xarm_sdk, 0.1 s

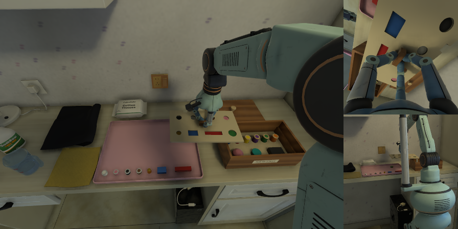R 469 55 151, -2 1 -100, 100 0 -2, 13, tips 0 -17 147, 8 8 145, -13 8 144. Base. Head -3 46. Camera 57 206 617, 70 -3 -72, -5 -100 0
arm.set_servo_cartesian([469.1, 55.0, 150.5, -178.8, -0.5, 90.2])
arm.set_gripper_position(76)
arm.move_thumb(0.0, -16.8, 147.1)
arm.move_index(7.6, 7.9, 144.8)
arm.move_middle(-13.3, 7.7, 143.7)
base.move(0.0, 0.0, 0.0)
head.move(-2.8, 45.7)

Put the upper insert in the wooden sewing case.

arm.set_servo_cartesian([460.4, 5.2, 157.7, -178.3, 0.1, 90.2])
arm.set_gripper_position(0)
arm.move_thumb(0.0, -1.7, 139.3)
arm.move_index(7.3, -4.0, 141.7)
arm.move_middle(-15.0, 1.0, 142.7)
base.move(0.0, 0.1, 0.0)
